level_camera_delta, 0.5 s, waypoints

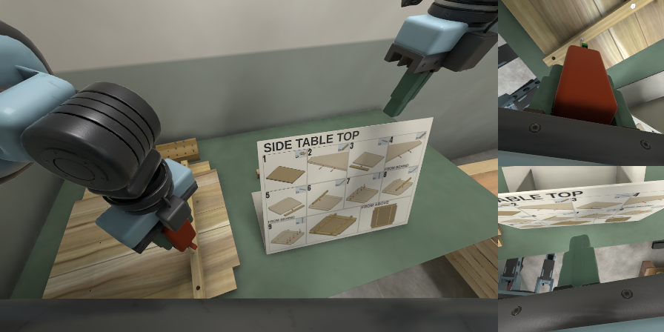R 246 171 272, 0 100 1, 94 -1 35, 0. L -127 312 119, -1 100 -1, 48 1 88, 42. Base. Head 0 50. Camera 516, 0 77 64, 100 0 0

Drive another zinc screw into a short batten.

R500500501500501500501 L496480509501503499490 B500500500 E501500
